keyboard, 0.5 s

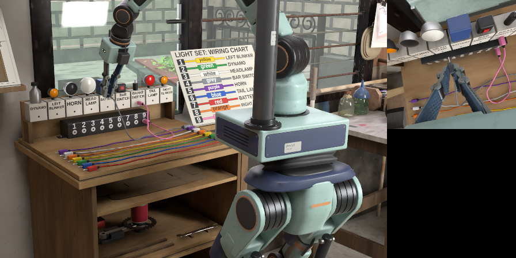R -277 354 1789, -27 91 32, 78 1 63, 12. Camera 530, 0 26 97, 100 -1 0

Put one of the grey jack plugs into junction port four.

> a1 f93 w5 e1 x12
